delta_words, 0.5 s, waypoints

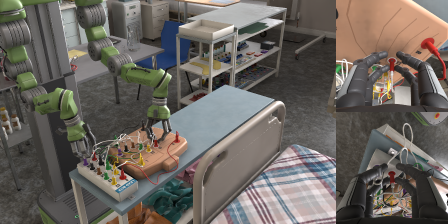R -346 785 1109, 25 97 -2, 17 -2 99, 17, tips 18 -16 146, 18 17 146, -18 13 146, -18 -13 145. L -72 785 1207, -9 96 -26, 95 1 -31, 17, tips 18 16 146, 18 -17 146, -18 -12 146, -18 13 146. Base. Camera 855, -2 48 88, 100 3 0

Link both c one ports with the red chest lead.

R right 1 up 7 tipleft 2 open 1t500499501i500500500m500505501r500495501 L up 7 tipaway 2 tipright 1 close 1t500500500i500500500m500495501r500504501 B500500500
